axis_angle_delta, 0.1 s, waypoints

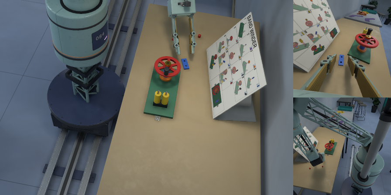R 531 146 66, 53 -57 -63, -73 -69 0, 52. Base. Camera 977 -1029 1331, -28 52 -80, 83 55 7

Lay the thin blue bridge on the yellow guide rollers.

position: 1.9 -2.0 -3.1; rotation: 0.18 -0.81 -0.56 0.1
base: 0.0 0.0 0.0
